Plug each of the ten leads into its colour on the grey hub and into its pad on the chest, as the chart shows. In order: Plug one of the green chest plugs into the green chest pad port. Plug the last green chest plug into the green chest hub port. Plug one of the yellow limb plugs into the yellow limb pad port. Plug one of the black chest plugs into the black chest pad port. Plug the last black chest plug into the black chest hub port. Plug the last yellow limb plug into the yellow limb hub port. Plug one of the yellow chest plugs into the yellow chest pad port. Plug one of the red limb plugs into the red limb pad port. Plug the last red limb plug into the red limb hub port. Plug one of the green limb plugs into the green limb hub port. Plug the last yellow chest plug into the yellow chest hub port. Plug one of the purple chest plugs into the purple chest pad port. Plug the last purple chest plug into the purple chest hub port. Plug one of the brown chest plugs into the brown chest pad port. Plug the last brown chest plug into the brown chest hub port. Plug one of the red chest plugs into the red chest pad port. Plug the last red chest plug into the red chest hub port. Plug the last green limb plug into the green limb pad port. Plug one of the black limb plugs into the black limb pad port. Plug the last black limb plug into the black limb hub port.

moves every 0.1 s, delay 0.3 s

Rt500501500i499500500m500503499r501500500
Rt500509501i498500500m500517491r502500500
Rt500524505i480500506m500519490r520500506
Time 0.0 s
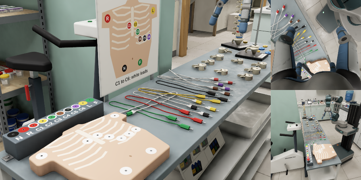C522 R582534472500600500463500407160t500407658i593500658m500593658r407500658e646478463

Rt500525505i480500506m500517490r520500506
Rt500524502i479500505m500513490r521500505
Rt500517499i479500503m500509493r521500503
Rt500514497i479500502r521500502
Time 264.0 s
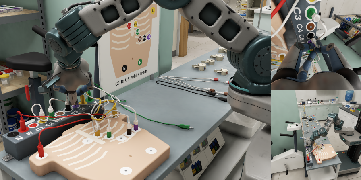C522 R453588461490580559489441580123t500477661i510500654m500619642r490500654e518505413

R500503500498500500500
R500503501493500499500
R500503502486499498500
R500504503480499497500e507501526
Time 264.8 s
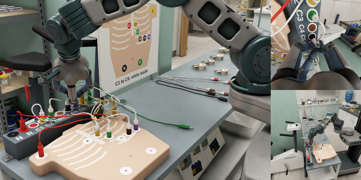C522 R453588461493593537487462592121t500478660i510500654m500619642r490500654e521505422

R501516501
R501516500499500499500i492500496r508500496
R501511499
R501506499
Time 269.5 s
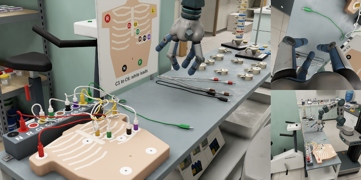C522 R543571486490599512439485577147t500453657i518500657m500619642r482500658e599479434

R544500533499493498500
R544500533499493498500
R543500533499493498500
R543501532499494498500
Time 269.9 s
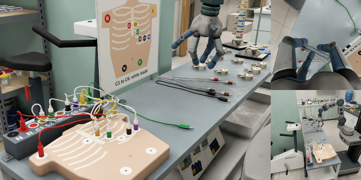C522 R561571500491599508430488571147t500453657i518500657m500619642r482500658e604480439

R540507530499494499500e512510521
R534515526500494499500e511512521
R524524518500496499500
R512530509
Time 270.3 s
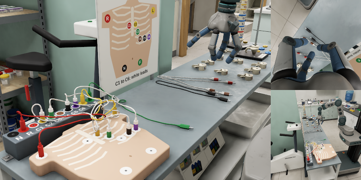C522 R579572514493600505423491564147t500453657i518500657m500619642r482500658e609483447

R504534504
R501535501
R500533500
R499527500
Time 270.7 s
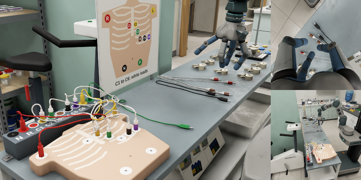C522 R586584519493600505421492561147t500453657i518500657m500619642r482500658e610488454

R500516499
hold
R500500500
hold
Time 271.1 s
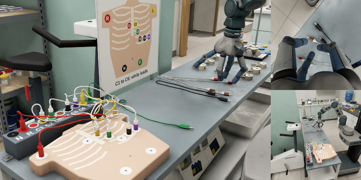C522 R586595519493600505421492561147t500453657i518500657m500619642r482500658e609491459

hold
hold
R499509499500494500500
R498518498500488500500
R497522497500486500500
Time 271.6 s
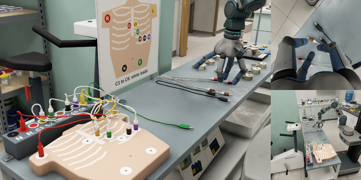C522 R586595519493600505421492561147t500453657i518500657m500619642r482500658e609491459

R497520497500487500500
R498515498500492500500
R500511500
R500508500
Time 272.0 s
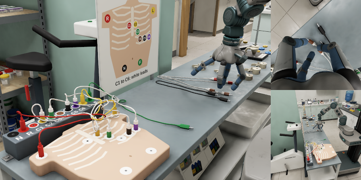C522 R585603518493600504411492546147t500453657i518500657m500619642r482500658e607494462

R500507500
hold
R500502500
hold
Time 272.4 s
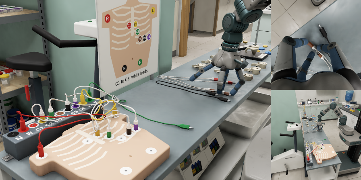C522 R585607518492600503410492543147t500453657i518500657m500619642r482500658e607495464

Rt500499500
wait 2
Ri489500494r511500494
hold
Rt500501500i489500494r511500494
Ri489500494r511500494
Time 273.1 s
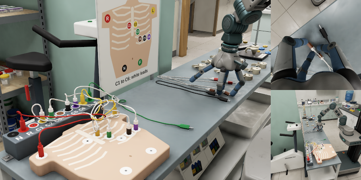C522 R585608518493600503410492543147t500452657i516500657m500619642r484500657e607495464

Rt500501501i489500494r511500494
Ri490500494r510500494
hold
hold
Rt500499499
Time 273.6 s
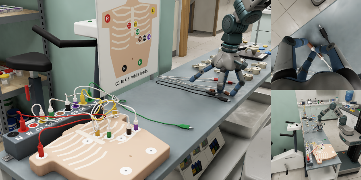C522 R585608518493600503410492543147t500453658i510500653m500619642r490500654e607495464

hold
hold
hold
R499492500t500500501
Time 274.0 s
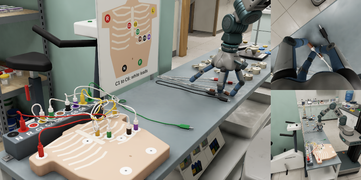C522 R585608518493600503410492543147t500453657i510500653m500619642r490500654e607496464

R498483501t500501501
R494477505
R489477509
R487480510
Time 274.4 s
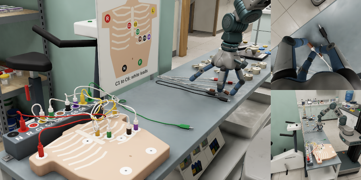C522 R584605518493600503410492543147t500452658i510500653m500619642r490500654e607494463

R489485509
R494491506
R498497502
hold
